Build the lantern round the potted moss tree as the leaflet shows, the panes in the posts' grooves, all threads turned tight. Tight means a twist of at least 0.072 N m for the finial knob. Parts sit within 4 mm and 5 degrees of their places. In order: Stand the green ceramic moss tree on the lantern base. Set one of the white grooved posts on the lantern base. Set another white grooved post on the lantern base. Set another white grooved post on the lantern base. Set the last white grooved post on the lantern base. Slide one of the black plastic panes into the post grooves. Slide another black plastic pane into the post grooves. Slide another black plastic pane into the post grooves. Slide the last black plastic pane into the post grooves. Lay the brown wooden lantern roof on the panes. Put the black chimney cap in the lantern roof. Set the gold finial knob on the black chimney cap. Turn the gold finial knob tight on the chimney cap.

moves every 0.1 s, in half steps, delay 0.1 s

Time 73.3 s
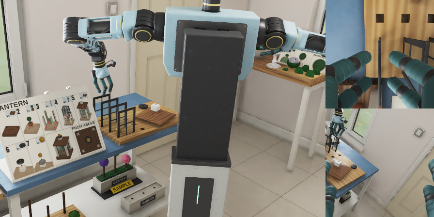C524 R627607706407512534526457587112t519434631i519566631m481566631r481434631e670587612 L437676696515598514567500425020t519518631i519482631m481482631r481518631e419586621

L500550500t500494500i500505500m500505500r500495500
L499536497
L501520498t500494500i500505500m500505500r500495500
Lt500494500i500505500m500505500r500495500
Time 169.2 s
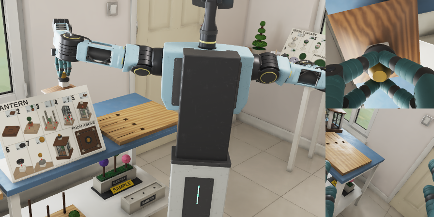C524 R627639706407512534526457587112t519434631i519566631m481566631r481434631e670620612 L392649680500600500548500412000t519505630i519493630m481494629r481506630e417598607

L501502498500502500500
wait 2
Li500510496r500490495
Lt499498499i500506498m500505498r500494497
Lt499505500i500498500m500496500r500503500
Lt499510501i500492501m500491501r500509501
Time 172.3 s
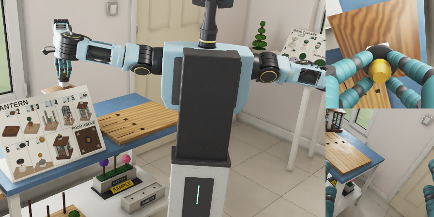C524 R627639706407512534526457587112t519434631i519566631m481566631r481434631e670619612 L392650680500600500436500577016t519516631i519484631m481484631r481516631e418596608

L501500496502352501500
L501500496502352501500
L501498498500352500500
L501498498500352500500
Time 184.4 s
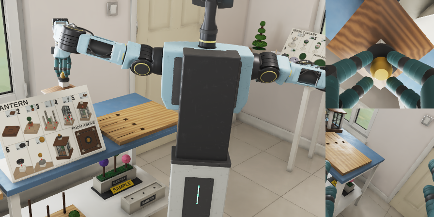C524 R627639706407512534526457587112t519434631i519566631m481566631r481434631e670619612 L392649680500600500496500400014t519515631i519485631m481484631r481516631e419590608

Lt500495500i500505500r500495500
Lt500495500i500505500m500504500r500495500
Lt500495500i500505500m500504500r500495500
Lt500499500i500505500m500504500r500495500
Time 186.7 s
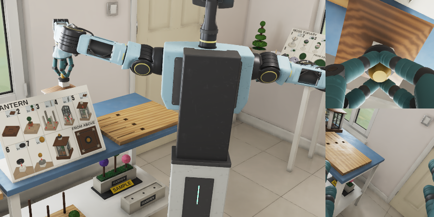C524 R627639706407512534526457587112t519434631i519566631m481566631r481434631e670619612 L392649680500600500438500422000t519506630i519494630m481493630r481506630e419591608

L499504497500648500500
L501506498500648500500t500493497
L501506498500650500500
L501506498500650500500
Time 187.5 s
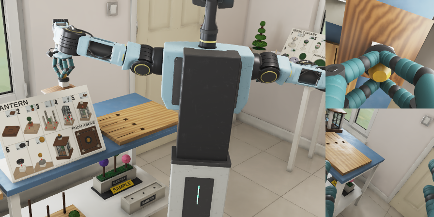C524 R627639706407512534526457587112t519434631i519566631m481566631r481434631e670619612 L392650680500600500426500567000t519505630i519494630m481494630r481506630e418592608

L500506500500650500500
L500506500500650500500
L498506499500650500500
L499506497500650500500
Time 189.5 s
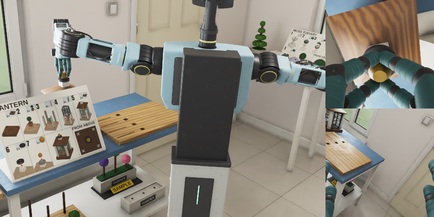C524 R627639706407512534526457587112t519434631i519566631m481566631r481434631e670619612 L392650680500600500547500412000t519505630i519494630m481494630r481506630e418594608

hold
Lt499496498i500508496m500506497r500493496
Lt499503500i500499499m500498500r500501500
Lt499509501i500492500m500492501r500508501
Lt500510501i500490501m500490501r500510501
Lt500510501i500490501m500490501r500510501
Lm500494501
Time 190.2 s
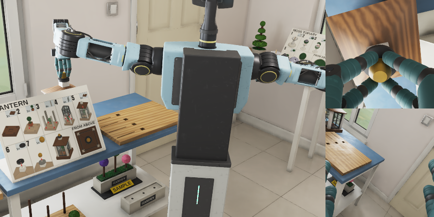C524 R627639706407512534526457587112t519434631i519566631m481566631r481434631e670619612 L392650680500600500547500412011t519514631i519487631m481487630r481513631e418594608

Lt500501500i500498500m500498500r500502500
L501498498500498500500
L501500498500466500500i500501500m500501500r500499500
L501500498500422500500
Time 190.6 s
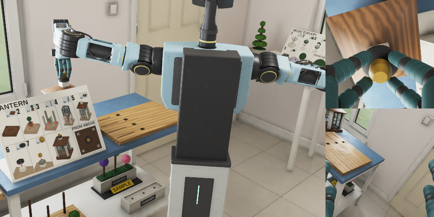C524 R627639706407512534526457587112t519434631i519566631m481566631r481434631e670619612 L392650680500600500548500412017t519517631i519483631m481483631r481517631e418594608

L501500498500386500500
L501498498500368500500
L501498496500364500500
L499498496500362500500
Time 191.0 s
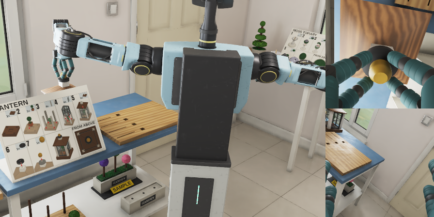C524 R627639706407512534526457587112t519434631i519566631m481566631r481434631e670619612 L392650680500600500589500454016t519516631i519484631m481484631r481516631e418594608

L499500496500360500500
L499498497500360500500
L501498498500360500500e500502500
L501498498499360502500
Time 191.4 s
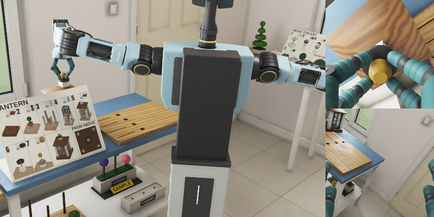C524 R627639706407512534526457587112t519434631i519566631m481566631r481434631e670619612 L392650680501600500596500529016t519516631i519484631m481484631r481516631e418593608

L501500498499360502500
L501500498499360502500
L501500498500360500500
L501498498502362501500
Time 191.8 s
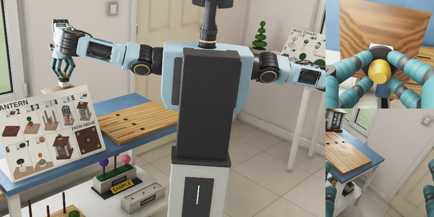C524 R627639706407512534526457587112t519434631i519566631m481566631r481434631e670619612 L392650680500600499547500588016t519516631i519484631m481484631r481516631e418592608

L501498498502362501500
L501498498500360500500
L501498496500360500500
L501498498500360500500
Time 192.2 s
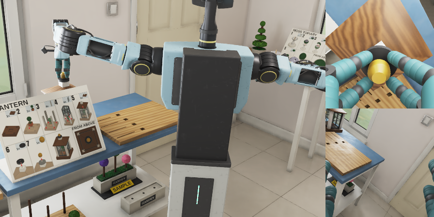C524 R627639706407512534526457587112t519434631i519566631m481566631r481434631e670619612 L392650680500600500472500596016t519516631i519484631m481484631r481516631e419591608

L501500498500360500500e501496503
L501500498500360500500
L501500498500360500500
L501498496500364500500
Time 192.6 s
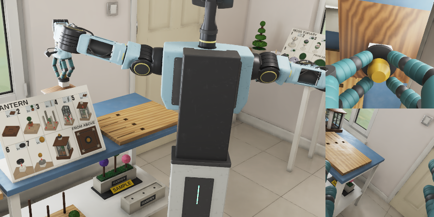C524 R627639706407512534526457587112t519434631i519566631m481566631r481434631e670619612 L392650680500600500413500549016t519516631i519484631m481484631r481516631e419590608

L501496498500396500500
L501492498500438500500
hold
hold
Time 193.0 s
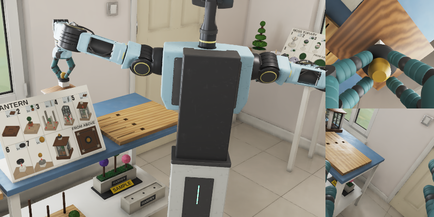C524 R627639706407512534526457587112t519434631i519566631m481566631r481434631e670619612 L392650680500600500400500496016t519516631i519484631m481484631r481516631e419588608

hold
Lt500497500i500503500m500503500r500497500
Lt500495500i500504500m500504500r500495500
Li500505500m500504500
Lt500495500i500505500m500504500r500495500
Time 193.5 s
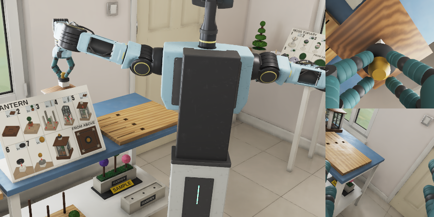C524 R627639706407512534526457587112t519434631i519566631m481566631r481434631e670619612 L392649680500600500400500495011t519513631i519486631m481486631r481513631e419588609

Lt500495500i500505500m500504500r500495500
L501498498t500495500i500505500m500504500r500495500
Lt500501500i500505500m500504500r500495500
Lt500501500i500506500m500505500r500495500
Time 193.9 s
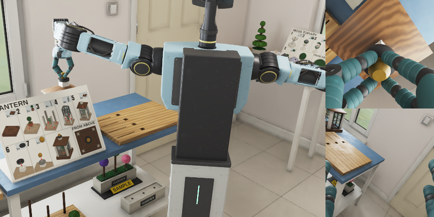C524 R627639706407512534526457587112t519434631i519566631m481566631r481434631e670619612 L392649680500600500400500495002t519509631i519490631m481490631r481509631e419588609

Lm500505500
Lt500496499i500504498m500503499r500496498
Lt500492497i500509495m500508496r500491495
Lt500489496i500514493m500512494r500486493
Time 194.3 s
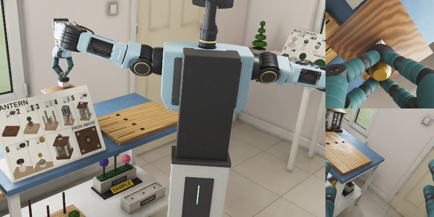C524 R627639706407512534526457587112t519434631i519566631m481566631r481434631e670619612 L392649680500600500400500495001t519509631i519492632m481492632r481508632e419588609

Li500514493m500513493r500486493
Lm500512494
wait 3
L501500496
L501504496
L501506498
L501508498500514500500
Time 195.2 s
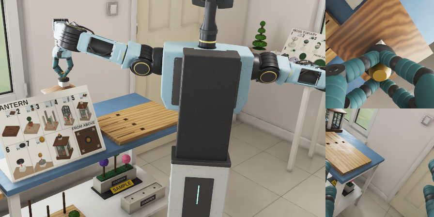C524 R627639706407512534526457587112t519434631i519566631m481566631r481434631e670619612 L392649680500600500400500495000t519506630i519494631m481494630r481506631e419588608

L499510497500552500500
L499512497498592499500
L499510497498618499500
L498508499498630499500
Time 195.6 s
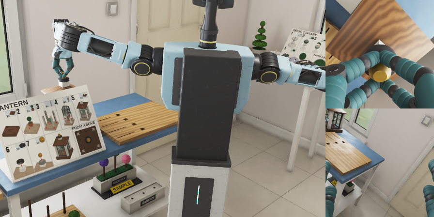C524 R627639706407512534526457587112t519434631i519566631m481566631r481434631e670620612 L392650680500600500403500524000t519506630i519494631m481494630r481506631e419589609

L498506499501634498500
L498508499501634498500
L499508497500634500500
L499508497500634500500
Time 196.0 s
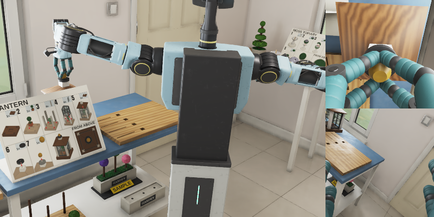C524 R627639706407512534526457587112t519434631i519566631m481566631r481434631e670620612 L392650680500600500444500583000t519506630i519494631m481494630r481506631e419591608

L498506499500636500500
L498506499500620500500
L498506499500582500500
hold
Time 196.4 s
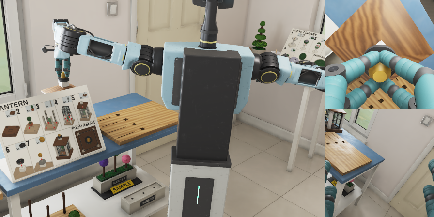C524 R627639706407512534526457587112t519434631i519566631m481566631r481434631e670620612 L392650680500600500511500599000t519506630i519494631m481494630r481506631e418591608

hold
hold
hold
hold
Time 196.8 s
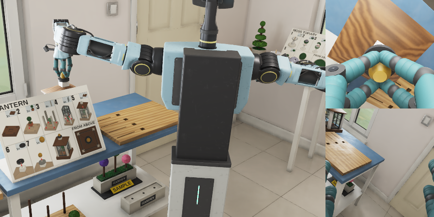C524 R627639706407512534526457587112t519434631i519566631m481566631r481434631e670620612 L392650680500600500522500597000t519506630i519494631m481494630r481506631e418591608

hold
L499506497498502499500
L499506497498512499500
L501506498500526500500
L501506498501538498500
L499506497501546498500
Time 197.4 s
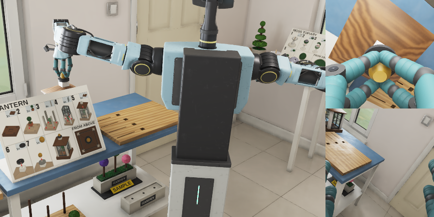C524 R627639706407512534526457587112t519434631i519566631m481566631r481434631e670620612 L392650680500600500530500595000t519506630i519494631m481494630r481506631e418591608

L498506499500548500500
L498506499500548500500
L500504500500548500500
L501506498498548499500
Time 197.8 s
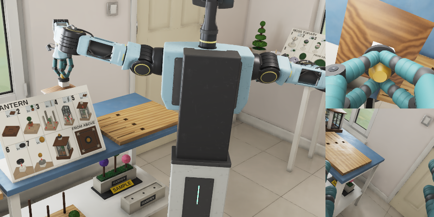C524 R627639706407512534526457587112t519434631i519566631m481566631r481434631e670620612 L392650680500600500553500585000t519506630i519494631m481494630r481506631e418592608

L499506497498548499500
L499506497500548500500
L498504499501548498500
L500504500501548498500
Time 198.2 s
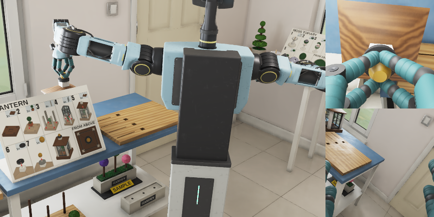C524 R627639706407512534526457587112t519434631i519566631m481566631r481434631e670620612 L392650680499600500573501568000t519506630i519494631m481494630r481506631e418592608

L500504500501548498500
L500506500500548500500
L501504498500548500500
L501504498500548500500
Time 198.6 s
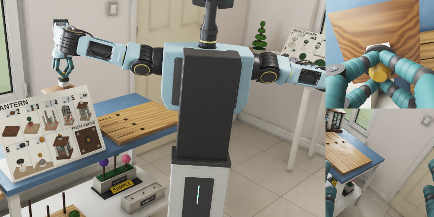C524 R627639706407512534526457587112t519434631i519566631m481566631r481434631e670620612 L392650680500600500588500547000t519506630i519494631m481494630r481506631e418592608

L499504497500548500500
L498506499500548500500
L499506497500548500500
L501504498499548497500
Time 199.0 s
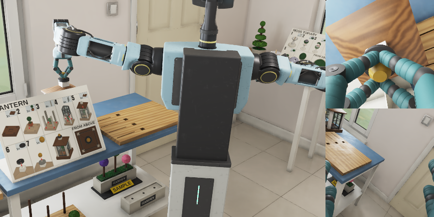C524 R627639706407512534526457587112t519434631i519566631m481566631r481434631e670620612 L392650680499600500598501522000t519506630i519494631m481494630r481506631e418592608

L501504498499548497500
L500504500501548498500
L498504499500548500500
L501504498500548500500
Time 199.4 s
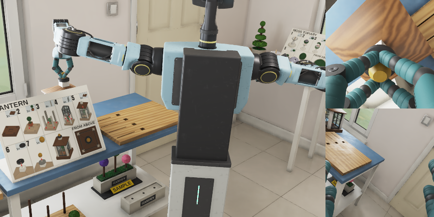C524 R627639706407512534526457587112t519434631i519566631m481566631r481434631e670620612 L392650680500600500600500496000t519505630i519494631m481494630r481506631e418593608

L501504498500548500500
L501504498500548500500
L499504497500548500500
L499504497500548500500
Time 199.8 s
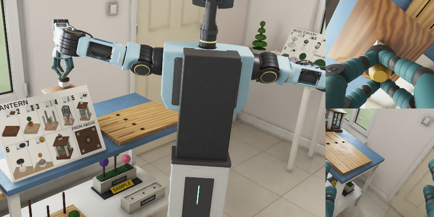C524 R627639706407512534526457587112t519434631i519566631m481566631r481434631e670620612 L392650680500600500596500471000t520505630i519493631m481495630r481507631e418593608

L501504498500548500500
L501504498500548500500
L501504498498550499500r500487494
L501504498498548499500
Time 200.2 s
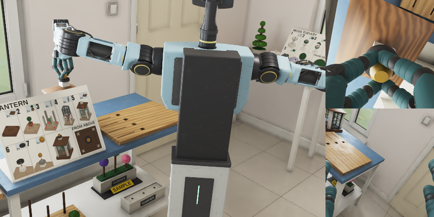C524 R627639706407512534526457587112t519434631i519566631m481566631r481434631e670620612 L392650680500600500585500447000t520504630i519493631m481498629r481506631e418593608

L500504500500538500500
hold
Li500513494r500485493
hold
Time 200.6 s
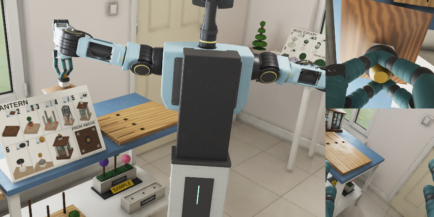C524 R627639706407512534526457587112t519434631i519566631m481566631r481434631e670619612 L392650680500600500574500432000t520501629i519494631m481498628r481508632e418593608

hold
L499502497500490500500
L499502497500480500500
L499502497500480500500t499502500i500507496m500501499r500490495
